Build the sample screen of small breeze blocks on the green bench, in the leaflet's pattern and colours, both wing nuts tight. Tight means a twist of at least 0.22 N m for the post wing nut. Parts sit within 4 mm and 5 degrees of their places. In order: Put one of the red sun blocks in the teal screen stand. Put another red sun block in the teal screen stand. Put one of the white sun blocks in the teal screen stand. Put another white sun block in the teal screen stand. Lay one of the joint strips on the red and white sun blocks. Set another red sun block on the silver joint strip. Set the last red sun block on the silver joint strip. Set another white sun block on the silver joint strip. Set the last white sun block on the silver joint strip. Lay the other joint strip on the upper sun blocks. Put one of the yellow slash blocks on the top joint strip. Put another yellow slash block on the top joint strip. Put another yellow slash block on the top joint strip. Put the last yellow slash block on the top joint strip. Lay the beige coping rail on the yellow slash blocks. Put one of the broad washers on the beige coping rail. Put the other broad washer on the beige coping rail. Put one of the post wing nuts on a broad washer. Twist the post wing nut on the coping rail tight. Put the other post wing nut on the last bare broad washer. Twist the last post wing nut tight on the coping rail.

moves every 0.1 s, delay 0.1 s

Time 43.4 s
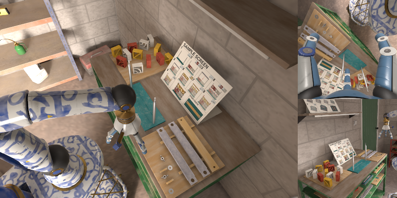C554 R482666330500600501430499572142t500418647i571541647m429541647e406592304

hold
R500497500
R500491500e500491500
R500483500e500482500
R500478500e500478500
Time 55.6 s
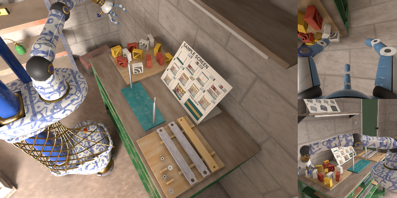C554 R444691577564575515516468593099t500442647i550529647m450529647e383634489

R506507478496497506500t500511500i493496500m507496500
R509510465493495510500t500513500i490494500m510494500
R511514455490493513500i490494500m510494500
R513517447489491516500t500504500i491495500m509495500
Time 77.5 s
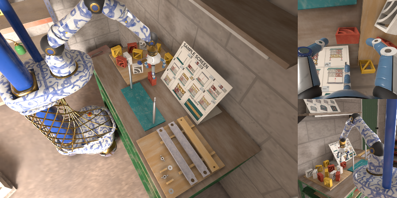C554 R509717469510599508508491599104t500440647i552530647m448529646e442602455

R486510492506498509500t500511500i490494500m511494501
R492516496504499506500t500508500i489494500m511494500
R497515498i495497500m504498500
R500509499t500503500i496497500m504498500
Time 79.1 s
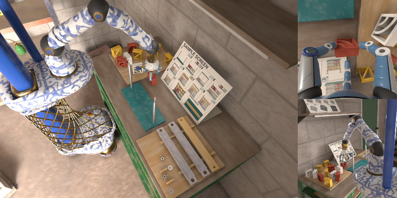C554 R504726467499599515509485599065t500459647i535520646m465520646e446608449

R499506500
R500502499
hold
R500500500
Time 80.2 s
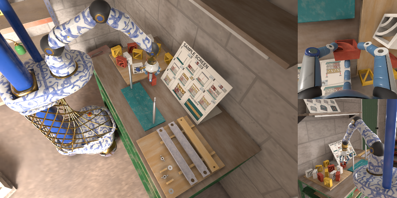C554 R504728467499599515509485599053t500466647i531518646m470517647e447609449

hold
Ri499500500m511494498
Ri497500501m512493497
Rt500501500i496500501m513493497
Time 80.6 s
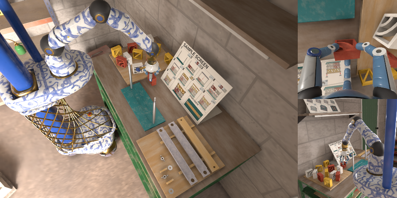C554 R504728467499599515509485598047t500467647i529516646m476514648e447609449

Rt500502500i494501501m514492495
Rt500503499i492502499m516491493
Rt500504499i491502498
hold
R500498500
R500489500
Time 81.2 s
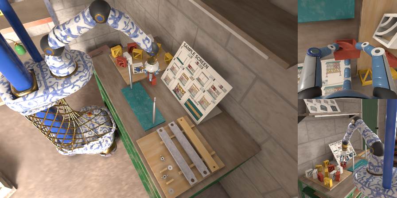C554 R504728467499599515509485598045t500467647i529515647m477513648e447609449

R500476500
R500461500
R500449500
R500441499
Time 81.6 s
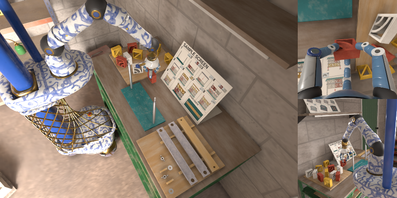C554 R504718467499599515509485599045t500467647i529515647m477513648e443604449

R499436497
R497434496500499501500
R495435495
R495435494
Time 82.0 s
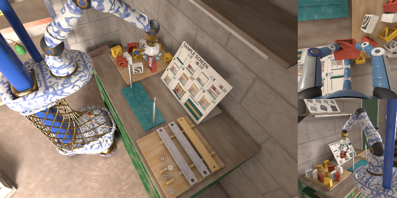C554 R503691466499599515508485599045t500467647i529515647m477513648e432592448

R493437492500499501500
R486442484
R478451475500498500500
R468470464
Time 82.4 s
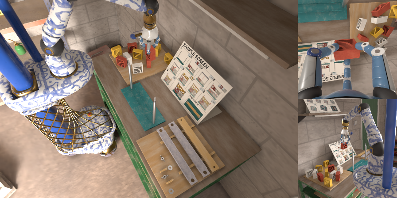C554 R499664461499599515507485599045t500467647i529515647m477513648e421583447

R462492457501499501500
R464516459501499501500
R470537466500498501500
R481551479
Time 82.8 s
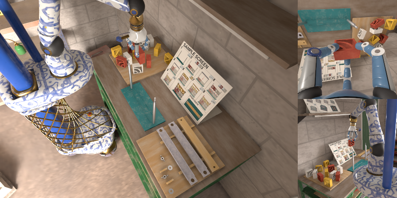C554 R484660444500599516505484599045t500467647i529515647m477513648e407577443

R490559489499499501500
R493562493
R494559494500499500500
R495549496
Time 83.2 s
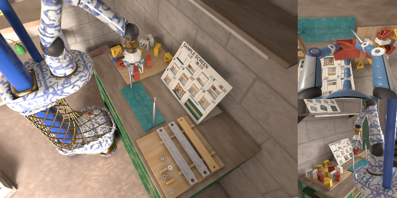C554 R479686438498599515503485599045t500467647i529515647m477513648e413579440

R496541498
R496535501
R497532503
R498530504
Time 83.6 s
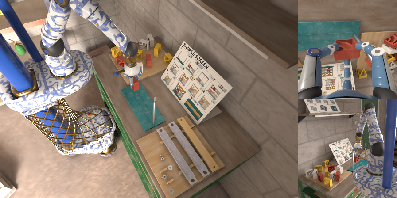C554 R477705437498599516503484599045t500467647i529515647m477513648e422585436

R498529504
R498524504
R498516503
R499508501
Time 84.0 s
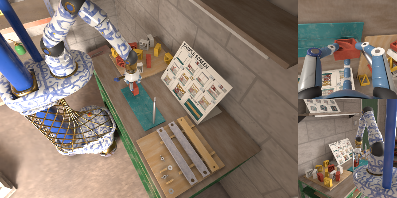C554 R476718438498599516503485599045t500467647i529515647m477513648e429591434

hold
R500499500
hold
hold
hold
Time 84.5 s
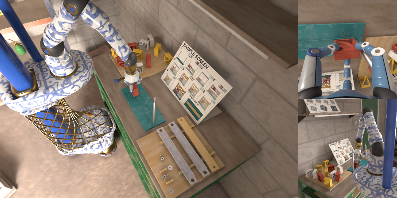C554 R476721439498599515503485599045t500467647i529515647m477513648e431592434

R500503505499500500500
R500507510499501501500
R501508509499501501500
R501507505
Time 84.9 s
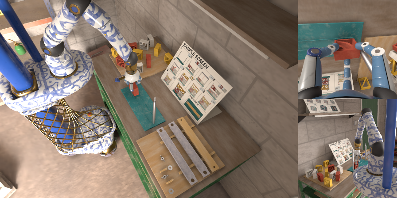C554 R476723441497599514504486599045t500467647i529515647m477513648e432593436

R500507503
R499506501
hold
R499501500
